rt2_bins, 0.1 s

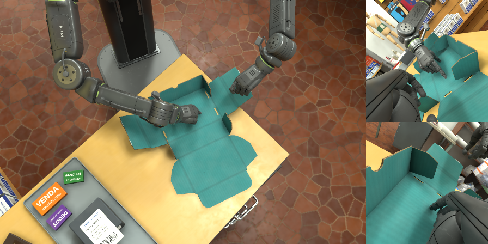R 534 -6 10, -7 0 -100, 10 99 -1, 62, tips 12 -11 103, 12 90 103, 5 37 62, -9 34 55, -18 33 50. L 553 184 102, 9 -13 -99, -14 98 -14, 20, tips 13 -17 90, 14 -61 91, 5 -37 63, -8 -34 55, -18 -33 51. Base. Camera 940 -221 1184, -31 16 -94, 42 91 1

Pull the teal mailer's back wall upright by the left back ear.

0 128 128 128 128 128 128 106 128 128 128 128 128 128 128 128 128 128 128 128 128 128 128 142 118 127 136 122 124 199 128 128 128 128 128 128 128 128 128 128 128 128 128 128 128 128 128 128
